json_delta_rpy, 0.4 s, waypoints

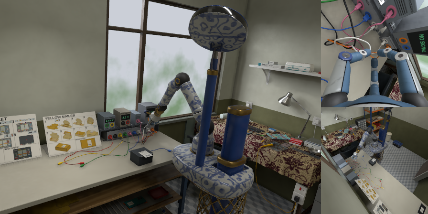R 636 3 164, 65 -10 -75, 24 -91 33, 17, tips 0 -18 145, 14 8 144, -14 7 144. Base. Camera -876 1141 818, 75 -61 -26, -61 -79 9

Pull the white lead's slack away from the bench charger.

{"arm": {"position": {"x": 19.2, "y": -69.7, "z": -27.4}, "rotation": {"roll": 1.6, "pitch": 9.3, "yaw": -5.9}, "grip": 0.09, "thumb": {"thumb_x": 0.0, "thumb_y": -2.6, "thumb_z": 1.5}, "index": {"index_x": 3.1, "index_y": 2.5, "index_z": 2.1}, "middle": {"middle_x": -3.9, "middle_y": 2.6, "middle_z": 2.2}}, "base": {"forward": 0.0, "left": -0.1, "turn_left": 0.0}}
